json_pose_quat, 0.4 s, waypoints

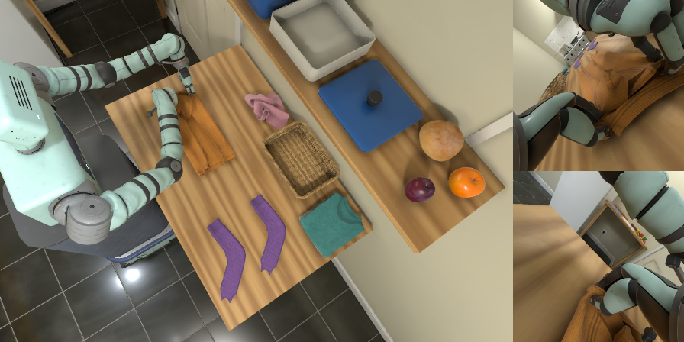R 405 210 14, 0 1 -100, 4 100 1, 0, tips 12 38 102, 16 49 105, 3 46 104. L 539 210 14, 0 -8 -100, 0 100 -8, 2, tips 15 -34 102, 18 -48 103, 4 -49 103. Base. Camera 310 -543 1221, 23 22 -95, 85 -53 8
{"right": {"position": [0.405, 0.210, 0.014], "rotation": [0.000, 0.020, 1.000, 0.004], "gripper": 0.000, "thumb": [0.012, 0.038, 0.102], "index": [0.016, 0.049, 0.105], "middle": [0.003, 0.046, 0.104]}, "left": {"position": [0.539, 0.210, 0.014], "rotation": [0.000, 0.001, 0.999, -0.042], "gripper": 0.002, "thumb": [0.015, -0.034, 0.102], "index": [0.018, -0.048, 0.103], "middle": [0.004, -0.049, 0.103]}, "base": [0.000, 0.000, 0.000]}

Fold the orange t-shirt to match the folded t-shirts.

{"right": {"position": [0.406, 0.210, 0.012], "rotation": [0.001, 0.021, 1.000, 0.003], "thumb": [0.016, 0.057, 0.091], "index": [0.017, 0.030, 0.097], "middle": [0.004, 0.039, 0.100]}, "left": {"position": [0.540, 0.206, 0.010], "rotation": [-0.001, 0.001, 0.999, -0.042], "gripper": 0.000, "thumb": [0.016, -0.055, 0.092], "index": [0.016, -0.034, 0.098], "middle": [0.004, -0.041, 0.101]}}
